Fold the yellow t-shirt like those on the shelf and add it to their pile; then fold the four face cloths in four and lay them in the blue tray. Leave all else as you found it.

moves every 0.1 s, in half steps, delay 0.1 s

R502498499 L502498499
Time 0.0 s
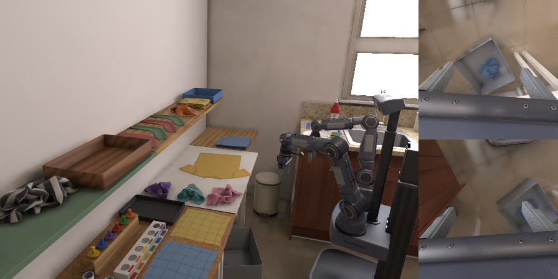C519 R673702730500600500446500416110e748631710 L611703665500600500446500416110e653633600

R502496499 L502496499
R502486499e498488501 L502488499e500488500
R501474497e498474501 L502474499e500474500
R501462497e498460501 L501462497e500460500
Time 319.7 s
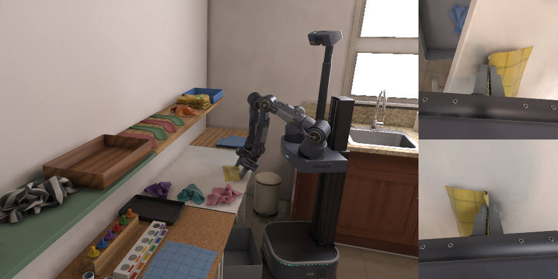C519 R551732765454589497588546506003e575606741 L554732719453588497412453494003e588603710

R502498499501500502509 L502498499500500500509
hold
hold
hold
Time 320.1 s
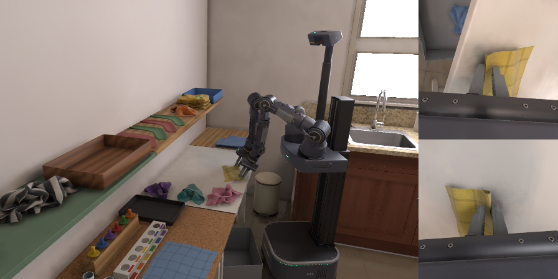C519 R551732764453588497588547506012e576607740 L554732719454589497412454494012e589603710

R502500499500500500506 L502500499500500500506
hold
R502498499500500500503 L502498499500500500503
R506492498 L506492499
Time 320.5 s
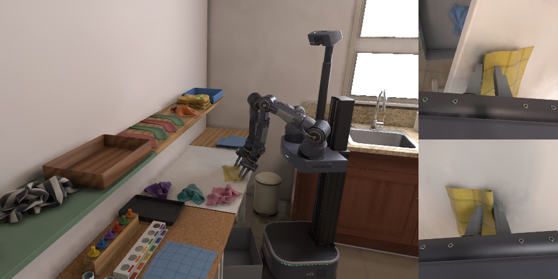C519 R551732764453588497588547506021e576607740 L554732719454589497412454494021e589603710

R508486499500500500503 L508486499499500503503
R511482500 L511482500
R513478501499500498511 L513478499499500498511
R520456500500500489500 L519456498501500487500e533450506
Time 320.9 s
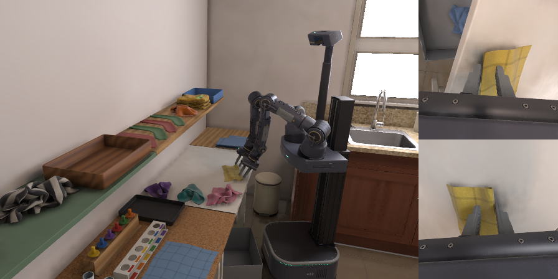C519 R553729764454589497588546506035e577603741 L556729719453588497412453494035e590600711

R524436501500500480500 L526438500501500478500e564430527
R520448500502500484500 L519450505502500484500
L509478505
hold
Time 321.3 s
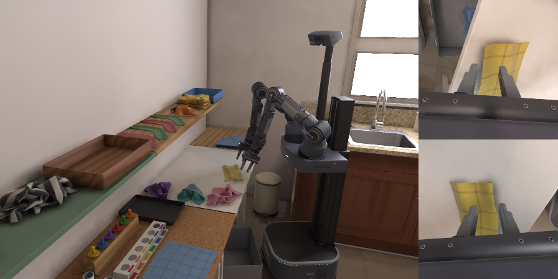C519 R557720765462593498592538507035e582590747 L559720719463593498407462494035e600590715

hold
hold
hold
L504498498
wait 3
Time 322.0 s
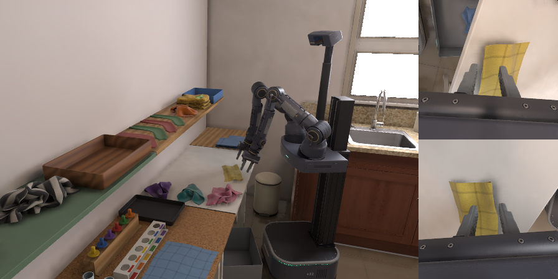C519 R556721765462593498592538506035e581590747 L559720719463593497407463494035e600590715

R497496493497514497503 L499484483499500494503
R492494486495530493500 L495470467502500488504
R490494481492536492500 L493458464503500488500
R491496480492536492505 L492460460502500488506
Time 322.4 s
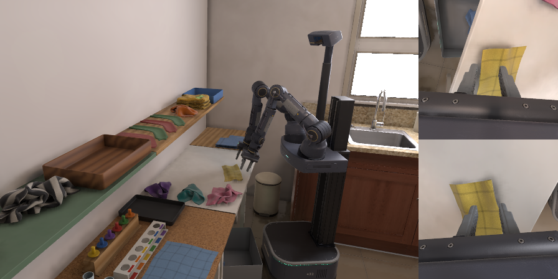C519 R554720762466594501593534487040e583588748 L558714713469595499405469494041e607588720

R491496480494536492500 L492458460501500487500
R491494480494536492500 L492460460501500487500e520498516
R491494480494536492500 L492460460501500487500e510494504
R490494482493536494504 L492460460501500487503
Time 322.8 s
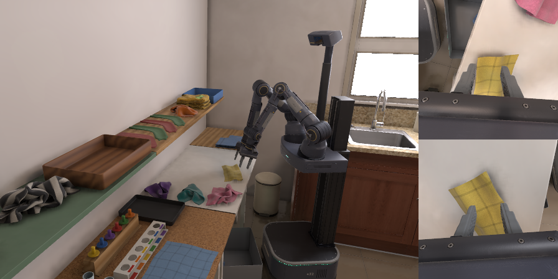C519 R552719759472596504589528465040e584586748 L556707706477597499403477494041e612586724

R492494482493536494500 L492460460501500487500
R491494480492536492500 L493460459501500487500
R490494481494536492500 L492460462501500487500
R490496482494536492503 L492460462501500487504
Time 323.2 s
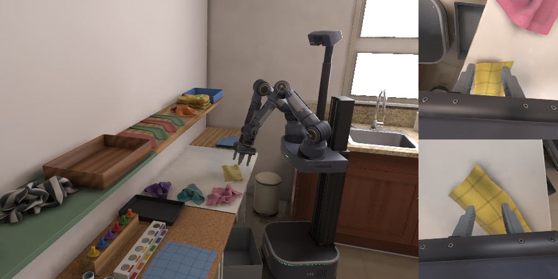C519 R550718755478597506579521442044e584586748 L554699698487599500401487494044e611583720

R491496480494536492500 L492460460499500487500
R493494479492536492500 L493458459499500487500e489496485
R491494480493536494500 L492458462501500487500e487498484
R491494480493536494503 L493462464501500487500
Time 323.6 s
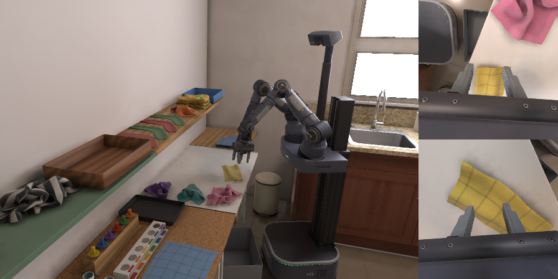C519 R548717751485599506562514423047e585586746 L552691691496600500400496494048e609582716

R491494480494536492500 L496476476
R491494480494536492500 L500490489501500497503
R490494481493536494500
R491494480493536494504
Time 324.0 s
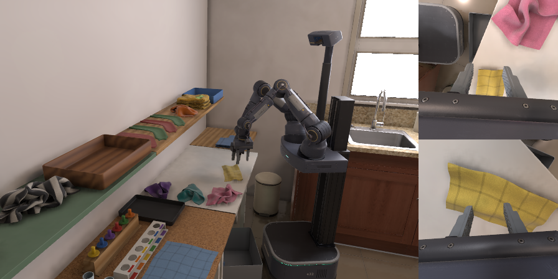C519 R546717747492600505541508409050e585587744 L552688687500600501400500494051e608581714

R491494480492536492500
R491496480494536492500 L503498501
R490496481494536492500
R491494480493534494500
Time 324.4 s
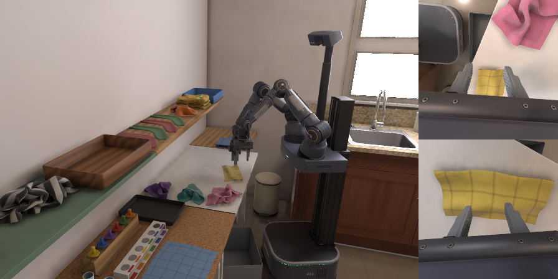C519 R544716743498600502516502401054e584589743 L552688687500600501400500494051e608581714

R495496487496522495500
hold
hold
hold
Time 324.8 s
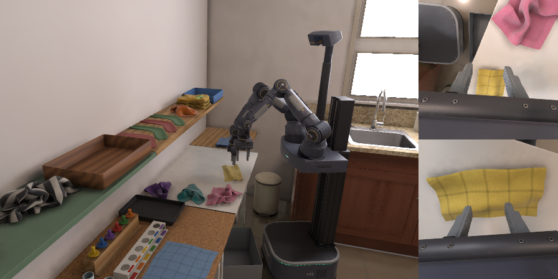C519 R543716741501600500507500400054e584590742 L552688687500600501400500494051e608581714

hold
hold
L501500502
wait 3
R501524502
R501550502e477540492
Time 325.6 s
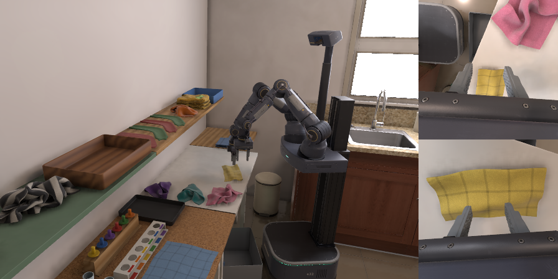C519 R543716741501600500507500400054e583591742 L551688688500600500400500494051e608581714

R501566502e474552489
R500564500
R501546502
R500530500
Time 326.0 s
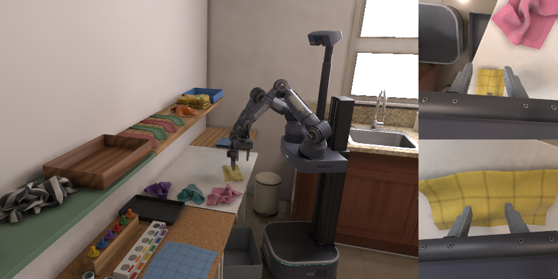C519 R542730741501600500507500400054e578601741 L551688688500600501400500494051e608581714

R500520500
R502520499
R502514499
R502510499
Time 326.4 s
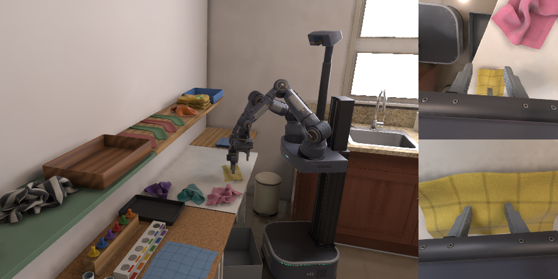C519 R542734741501600500507500400054e576604741 L551688688500600501400500494051e608581714

R503508501
R503506501
hold
hold
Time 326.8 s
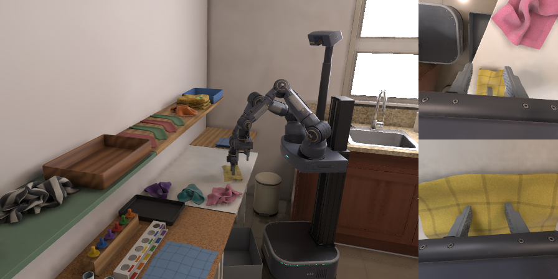C519 R542735741501600500507500400054e576605741 L551688688500600501400500494051e608581714

hold
R500502500501500502497
hold
R503500501
hold
R503500501500500500495
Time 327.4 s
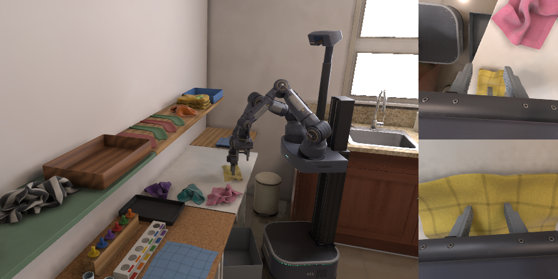C519 R542735741500600500507500400051e576605741 L551688688500600501400500494051e608581714

hold
hold
hold
R502500499500500500497
R502500499500500500497
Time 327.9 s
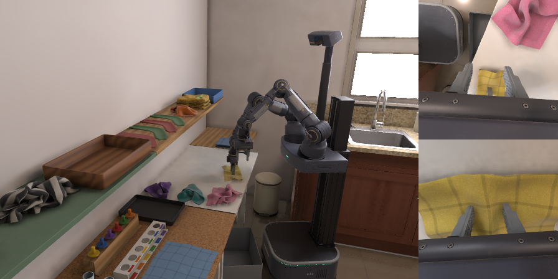C519 R542735741500600500507500400043e576605741 L551688688500600500400500494051e608581714

hold
hold
R502502499500500500495
hold
hold
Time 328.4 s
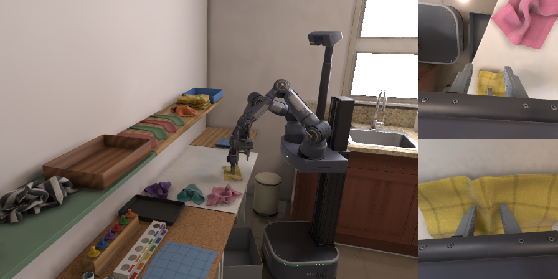C519 R542735741500600500507500400038e576605741 L552688688500600501400500494051e608581714

hold
R503500501500500500496
hold
hold
hold
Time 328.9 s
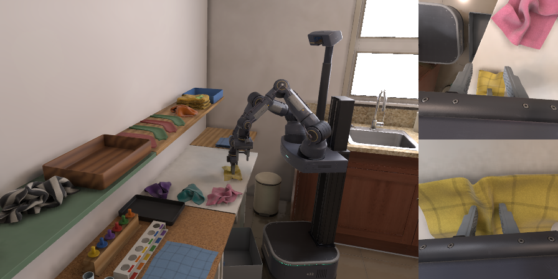C519 R542735741500600500507500400034e576605741 L551688688500600500400500494051e608581714

R502500499500500500496
hold
hold
hold
R502502499500500500496
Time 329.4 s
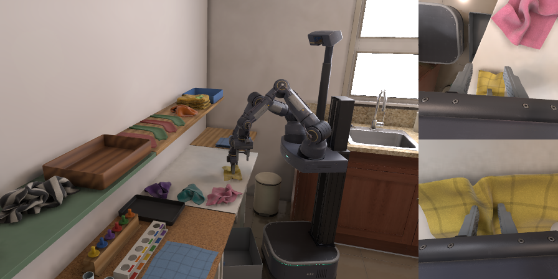C519 R542735741500600500507500400031e576605741 L551688688500600501400500494051e608581714

hold
hold
hold
R503500501500500500496
hold
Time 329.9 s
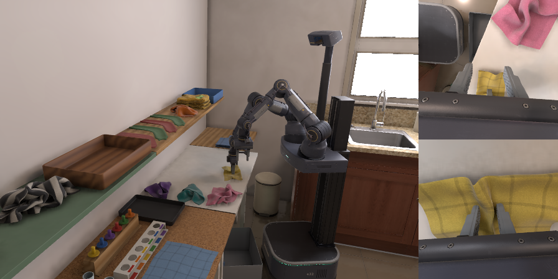C519 R542735741500600500507500400023e576605741 L551688688500600501400500494051e608581714

hold
hold
R502502499500500500496
hold
hold
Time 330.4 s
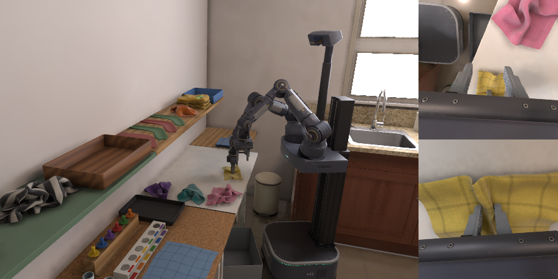C519 R542735741500600500507500400020e576605741 L552688688500600500400500494051e608581714

hold
R500500500498500501495
hold
hold
hold
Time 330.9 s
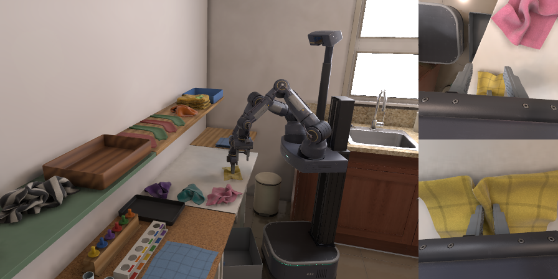C519 R542735741500600500507500400015e576605741 L551688688500600501400500494051e608581714

R503502501500500500496
hold
hold
hold
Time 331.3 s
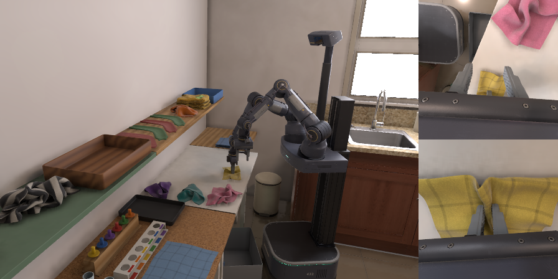C519 R542735742500600500507500400012e576605742 L551688688500600501400500494051e608581714

R502502499500500500494
R502502499500500500494
hold
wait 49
R502482499
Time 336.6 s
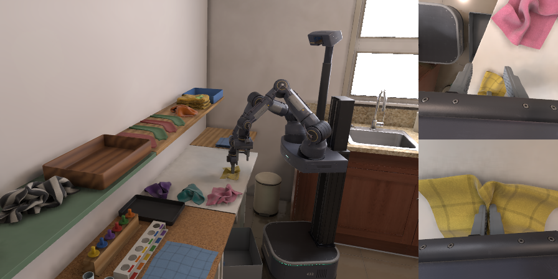C519 R542735742500600500507500400005e576605742 L551688688500600500400500494051e608581714

R502464499
R502450499
R502448499
R502440499
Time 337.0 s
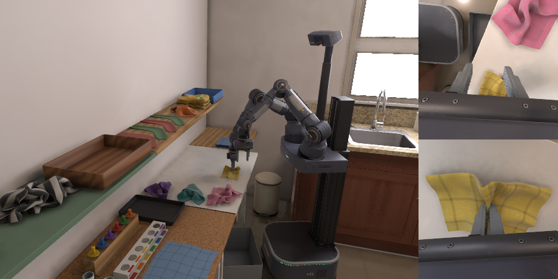C519 R542725741500600500507500400004e579598742 L551688688500600500400500494051e608581714

R502432499
R502424499
R502424499
R502424499
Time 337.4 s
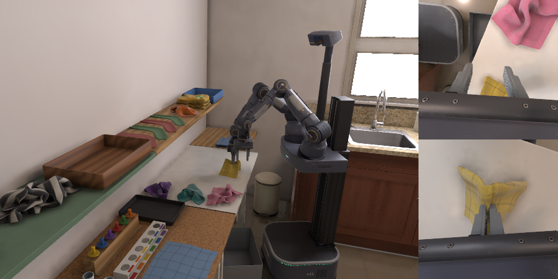C519 R542712741500600500507500400004e585587743 L551688688500600501400500494051e608581714

R500426500
R503428501
R502430499
R503454501
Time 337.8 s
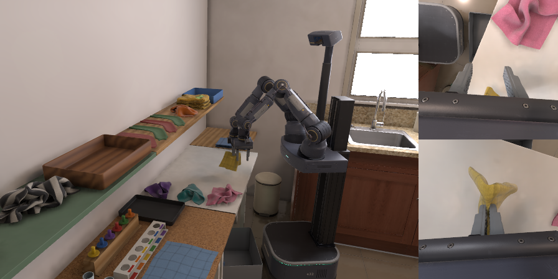C519 R542698742500600500507500400004e592578745 L551688688500600500400500494051e608581714

R502482499
hold
hold
hold
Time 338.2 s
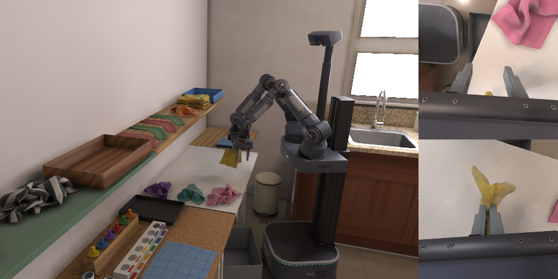C519 R542695741500600500507500400004e593577745 L551688688500600500400500494051e608581714

hold
hold
hold
hold
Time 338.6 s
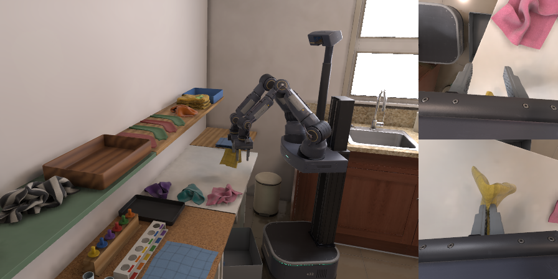C519 R542695741500600500507500400004e593577745 L551688688500600500400500494051e608581714

hold
hold
hold
hold
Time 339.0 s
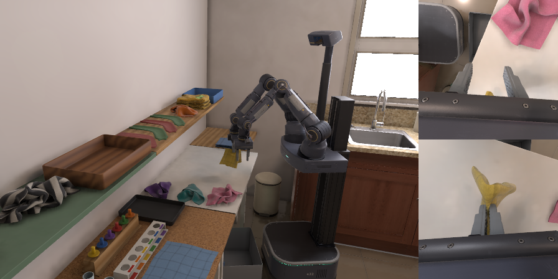C519 R542695741500600500507500400004e593577745 L551688688500600501400500494051e608581714

hold
hold
hold
hold
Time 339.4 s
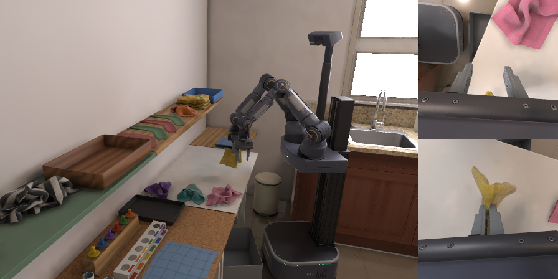C519 R542695741500600500507500400004e593577745 L551688688500600500400500494051e608581714

hold
hold
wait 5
Re495502509
Re489498531
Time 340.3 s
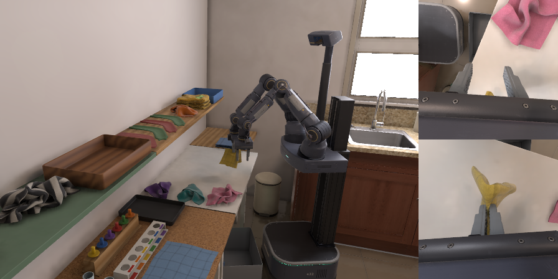C519 R542696741500600500507500400004e593577746 L551688688500600501400500494051e608581714

Re483498551
Re481498558
Re481502558
Re481506558
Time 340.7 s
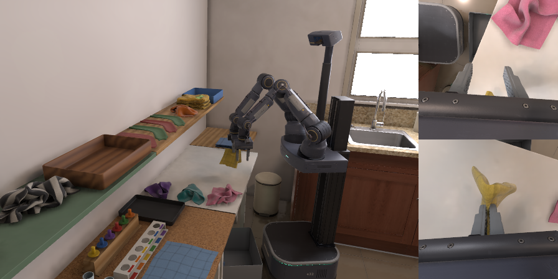C519 R542695741500600500507500400004e590576756 L551688688500600501400500494051e608581714

Re481508558
Re481512558
Re481516558
Re481518558
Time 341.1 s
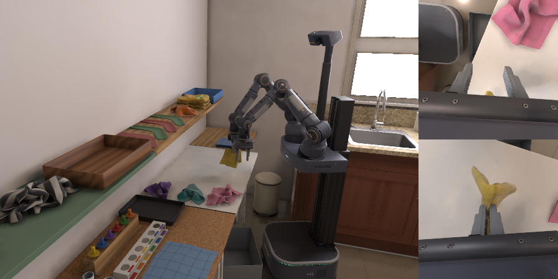C519 R542696741500600500507500400004e587578768 L551688688500600501400500494051e608581714

Re480522556
R498500505503494501500e485520546
R493502514506482504500e489516526
R488502523509472507500
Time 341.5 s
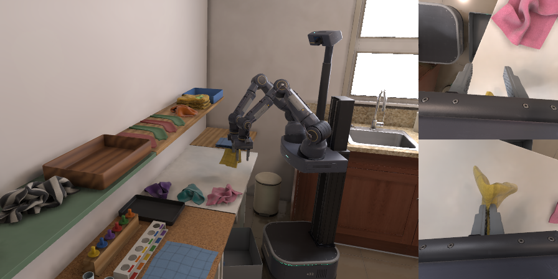C519 R541696743498600502515503401004e584581777 L551688688500600500400500494051e608581714

R487502525510466509500
R486502528510466509500
R485502526510466509500
R487502525510466509500
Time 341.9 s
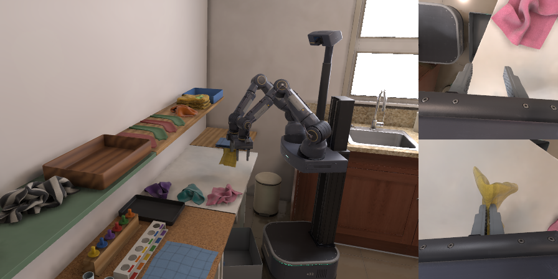C519 R538697749491599508537511408004e585581778 L551688688500600500400500494051e608581714

R487502525510466509500
R485502526510466509500
R485502526510466509500
R487502525510468509500
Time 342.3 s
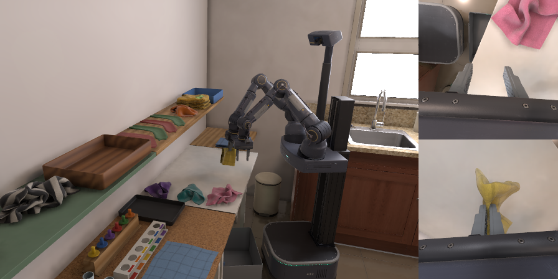C519 R535697754484598512555519419004e585580779 L551688688500600500400500494051e608581714

R487502525510468509500
R484502524510466509500
R485502526510466509500
R485502526510468509500
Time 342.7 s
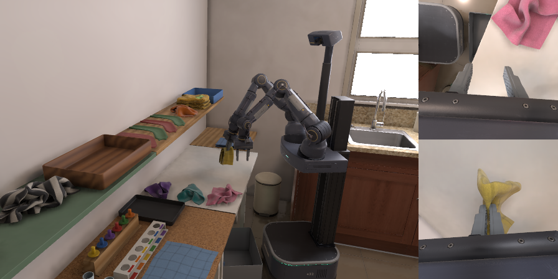C519 R531698760474596514573529438004e586580779 L551688688500600500400500494051e608581714

R484502524510468509500
R484502524510466509500
R486502523510466509500
R486500523510466509500
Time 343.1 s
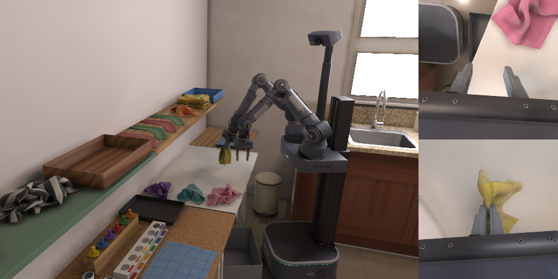C519 R528699764466593513582536456004e586580780 L551688688500600500400500494051e608581714

R486500523510466509500
R494510518509472507500e496506502
R511528506e488514492
R525542493501496502500e480520484
